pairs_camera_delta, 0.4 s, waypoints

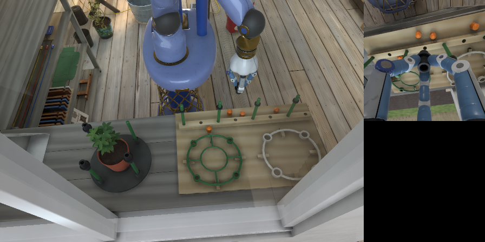R 208 -129 880, 8 54 84, 78 49 -39, 14, tips 0 -16 146, 13 8 146, -13 8 146. Base. Camera 887, -7 -54 -84

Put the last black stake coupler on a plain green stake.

position x=-147 y=+16 z=-43 rotation rx=-0.2 ry=-4.0 rz=-5.5 grip=-14 thumb thumb_x=+0 thumb_y=+9 thumb_z=-4 index index_x=-11 index_y=-7 index_z=-7 middle middle_x=+11 middle_y=-7 middle_z=-6 | base forward=+0 left=+0 turn_left=+0.0
